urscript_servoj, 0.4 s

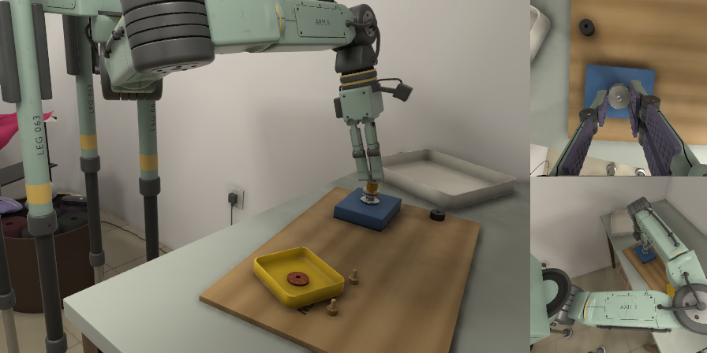R joints 37 105 -81 122 90 -86 -102, 659 184 100, 30 4 -95, 14 -99 0, 25. Torso joints 590. Base. Camera 917 -552 348, -52 78 -35, 82 58 7
servoj([0.6517, 1.8247, -1.4112, 2.1219, 1.5697, -1.5050, -1.7787])
rq_move(201)
set_torso([0.590])
set_base([0.000, 0.000, 0.0000])

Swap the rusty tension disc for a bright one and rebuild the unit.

servoj([0.6489, 1.8186, -1.4213, 2.1266, 1.5589, -1.5004, -1.7722])
rq_move(168)
